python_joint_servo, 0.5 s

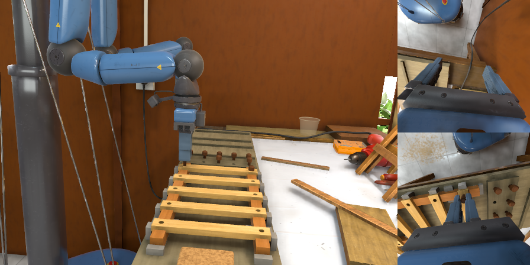R joints 19 -15 111 0 -95 -7, 324 -302 89, 0 0 -100, 22 98 0, 13. L joints 18 -9 114 0 -105 -30, 363 305 137, 0 -1 -100, 21 98 -1, 94. Torso joints 815. Base. Camera 241 -1128 349, 13 96 -24, 99 -13 4
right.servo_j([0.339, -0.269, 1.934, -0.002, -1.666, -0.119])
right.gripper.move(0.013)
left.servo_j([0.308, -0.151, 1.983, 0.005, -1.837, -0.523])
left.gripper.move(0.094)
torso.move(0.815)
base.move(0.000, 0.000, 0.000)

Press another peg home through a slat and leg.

right.servo_j([0.342, -0.255, 1.843, 0.002, -1.593, -0.122])
right.gripper.move(0.025)
left.servo_j([0.301, -0.147, 1.979, 0.003, -1.839, -0.517])
